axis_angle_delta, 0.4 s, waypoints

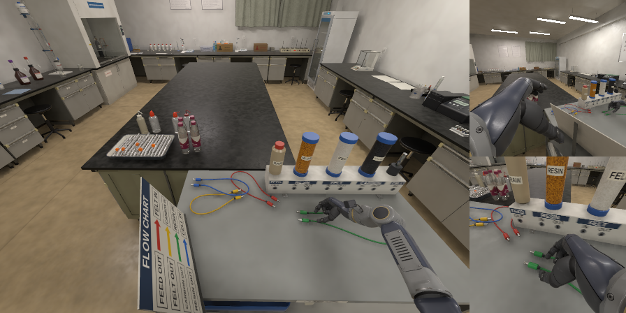R 560 -340 57, 5 55 -84, 100 -9 0, 16, tips 14 25 125, 15 68 125, 6 43 75, -10 40 66, -21 39 60. L 262 442 451, 36 -71 -61, -86 0 -50, 96, tips 15 12 123, 21 -106 124, 4 -106 125, -13 -107 122, -28 -104 102. Base. Head 0 38. Camera 119 1 704, 79 0 -61, 1 -100 0

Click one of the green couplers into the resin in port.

right position: 0.0 0.1 -0.4; rotation: -0.92 -0.33 -0.23 0.1; gripper: 1.6; thumb: 0.0 0.0 0.0; index: 0.0 0.0 0.0; middle: 0.0 0.0 0.0; ring: 0.0 0.0 0.0; little: 0.1 0.0 0.0
left position: 0.0 0.0 0.0
base: 0.1 -0.1 0.0
